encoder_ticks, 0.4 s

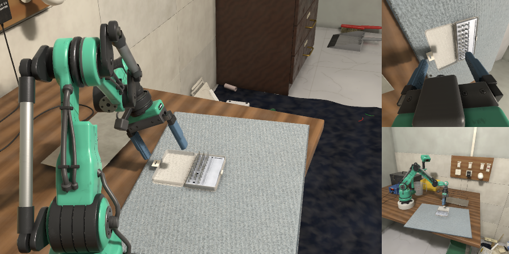R joints -23 38 131 -24 95 12, 355 72 67, 7 -40 -91, 15 -90 41, 76. Camera -345 -315 619, 77 36 -54, 40 -92 -4
1789,2477,3544,1779,3134,2187,76

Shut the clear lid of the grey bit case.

1774,2499,3544,1771,3145,2198,76
